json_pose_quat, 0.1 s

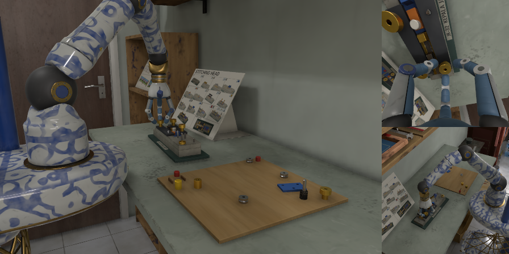R 448 336 90, 0 1 -100, -66 75 1, 34, tips 0 -25 146, 22 13 146, -21 13 147. Base. Camera 39 -784 351, 42 87 -24, 90 -44 -1
{"arm": {"position": [0.448, 0.336, 0.090], "rotation": [0.001, -0.351, 0.936, 0.004], "gripper": 0.034, "thumb": [0.000, -0.025, 0.146], "index": [0.022, 0.013, 0.146], "middle": [-0.021, 0.013, 0.147]}, "base": [0.000, 0.000, 0.000]}

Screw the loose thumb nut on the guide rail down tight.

{"arm": {"position": [0.448, 0.336, 0.089], "rotation": [0.003, -0.557, 0.831, 0.002], "thumb": [0.000, -0.026, 0.146], "index": [0.022, 0.012, 0.146], "middle": [-0.021, 0.012, 0.147]}}
